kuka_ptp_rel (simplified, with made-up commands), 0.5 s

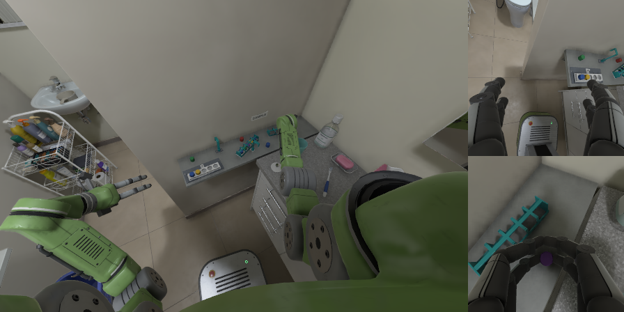R joints 23 14 52 26 0 -70 142, 653 -517 945, 38 -48 -79, -77 -63 0, 0, tips 18 -8 142, 18 3 139, -18 17 145, -18 -16 145. L joints 34 -15 39 118 149 153 -156, 448 287 1077, 55 -24 -80, 8 -94 34, 126, tips 18 74 147, 18 -74 147, -18 -74 147, -18 74 147. Torso joints 781. Base. Head -16 53. Camera 105 -21 1619, 58 -17 -80, -28 -96 0

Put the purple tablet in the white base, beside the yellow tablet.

R: PTP_REL {A1 0.01, A2 -0.86, A3 3.62, A4 0.72, A5 2.00, A6 -4.04, A7 0.04}
R: GRIP(1.2)
R: SET_thumb({thumb_x 0.0, thumb_y -4.4, thumb_z 1.6})
R: SET_index({index_x 0.0, index_y 4.5, index_z 2.2})
R: SET_middle({middle_x 0.0, middle_y 5.8, middle_z 3.1})
R: SET_ring({ring_x 0.0, ring_y -5.8, ring_z 3.6})
